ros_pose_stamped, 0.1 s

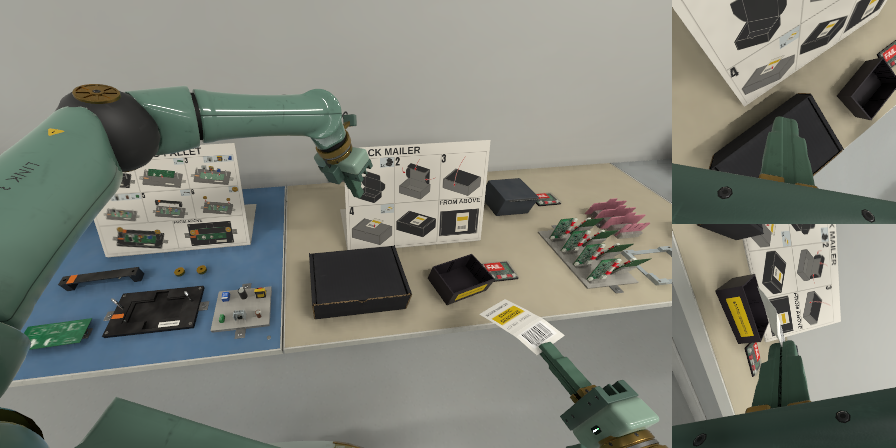R 349 -302 155, 90 40 -16, 13 11 99, 0. L 595 78 245, 21 -34 -92, -44 -87 23, 0. Base. Camera 112 18 633, 68 16 -72, 23 -97 0
right_pose: {position: {x: 0.3487, y: -0.3023, z: 0.1553}, orientation: {x: 0.400, y: 0.650, z: 0.532, w: 0.368}}
right_gripper: {position: 0.0003}
left_pose: {position: {x: 0.5954, y: 0.0781, z: 0.2446}, orientation: {x: 0.956, y: -0.211, z: 0.142, w: 0.149}}
left_gripper: {position: 0.0000}
base: {forward: 0.0000, left: 0.0000, turn_left: 0.000}

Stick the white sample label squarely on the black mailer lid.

right_pose: {position: {x: 0.3494, y: -0.3020, z: 0.1551}, orientation: {x: 0.400, y: 0.650, z: 0.532, w: 0.367}}
right_gripper: {position: 0.0000}
left_pose: {position: {x: 0.5959, y: 0.0785, z: 0.2443}, orientation: {x: 0.956, y: -0.211, z: 0.142, w: 0.150}}
base: {forward: -0.0223, left: 0.0401, turn_left: -0.085}
